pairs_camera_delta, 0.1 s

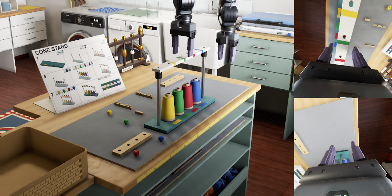R 376 -190 1944, 1 93 37, 81 21 -55, 51. L 147 -189 1682, 1 93 37, -81 -21 55, 60. Base. Camera 742, -1 -93 -37

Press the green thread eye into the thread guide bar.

R: position x=+0 y=+0 z=+0 | L: position x=-31 y=-23 z=-7 rotation rx=-0.1 ry=+0.0 rz=+0.0 grip=-22 | base forward=+0 left=+0 turn_left=+0.0
